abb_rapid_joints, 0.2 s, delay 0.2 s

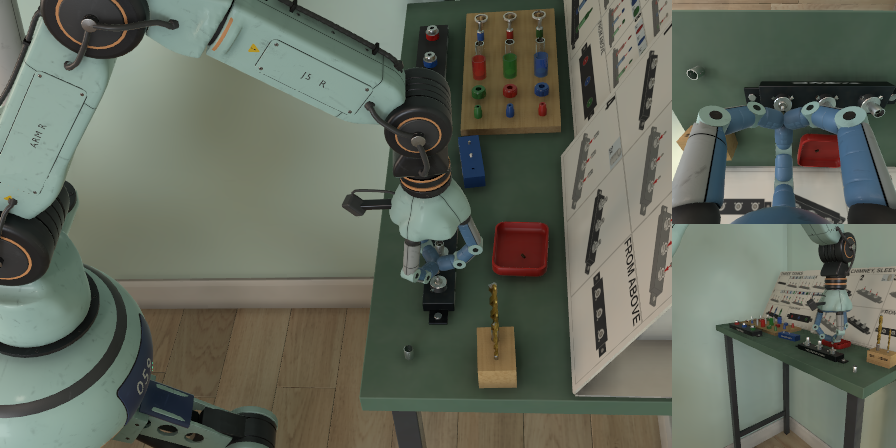R joints -2 20 99 0 51 -56, 477 16 52, 0 0 -100, 53 85 0, 1, tips 0 -9 132, 7 4 132, -7 4 132. Torso joints 191. Camera 552 -797 958, -16 70 -70, 99 8 -15
MoveAbsJ [-1.8,19.6,98.7,-0.2,51.0,-56.0], vmax, fine, tool0;
g_MoveTo 0.9;
Set_thumb [0.0,-8.9,132.0];
Set_index [6.9,4.1,132.4];
Set_middle [-7.4,4.1,132.1];
Set_torso [191.2];

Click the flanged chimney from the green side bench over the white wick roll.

MoveAbsJ [-1.7,20.0,99.0,-0.1,50.1,-56.1], vmax, fine, tool0;
g_MoveTo 0.0;
Set_thumb [0.0,-2.0,126.9];
Set_index [-2.1,-1.9,124.4];
Set_middle [1.6,-0.9,125.1];
